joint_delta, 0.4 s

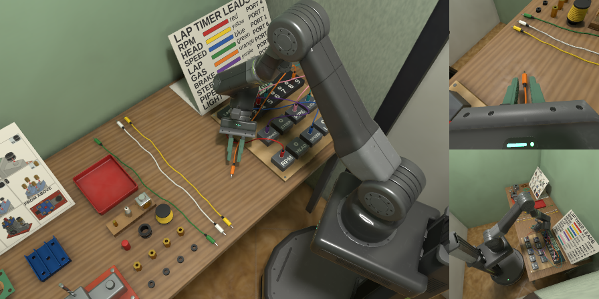R joints 15 57 81 39 75 35, 486 -28 50, -22 69 -69, 95 30 0, 20. Torso joints 497. Base. Camera 235 557 1042, 24 -50 -83, -89 -45 1

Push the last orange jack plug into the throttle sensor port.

R489526506516469487500 B500500500
